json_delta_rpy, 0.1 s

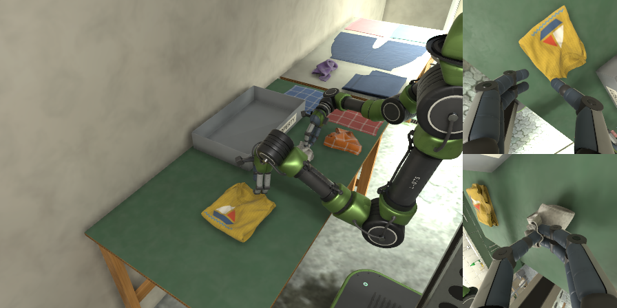R 556 -217 65, 4 64 -77, -4 -77 -64, 0, tips 0 -7 146, 12 6 147, -12 5 147. L 504 252 222, 17 0 -99, 70 -71 12, 35, tips 0 27 146, 12 -26 146, -12 -25 147. Base. Camera 53 947 1004, 49 -61 -62, -80 -59 -4

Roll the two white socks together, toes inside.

{"right": {"position": {"x": 0.1, "y": -5.1, "z": -2.6}, "rotation": {"roll": 1.6, "pitch": 0.0, "yaw": -0.7}}, "left": {"grip": 0.27}}
